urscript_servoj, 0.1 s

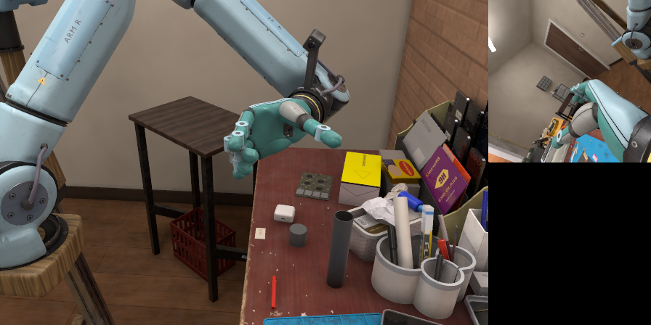R joints -56 38 -52 111 -49 97 -139, 662 -137 405, 24 -97 6, -97 -24 0, 92, tips 15 -12 123, 19 106 124, 4 85 123, -13 92 123, -28 98 105. Torso joints 562. Camera 654 -585 624, -7 87 -48, 100 8 0
servoj([-0.9780, 0.6574, -0.9133, 1.9363, -0.8596, 1.6880, -2.4231])
rq_move(9)
set_thumb([0.015, -0.012, 0.123])
set_index([0.019, 0.106, 0.124])
set_middle([0.004, 0.085, 0.123])
set_ring([-0.013, 0.092, 0.123])
set_little([-0.028, 0.098, 0.105])
set_torso([0.562])

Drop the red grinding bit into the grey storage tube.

rq_move(67)
set_index([0.016, 0.106, 0.124])
set_middle([0.006, 0.042, 0.079])
set_ring([-0.010, 0.040, 0.070])
set_little([-0.021, 0.036, 0.073])
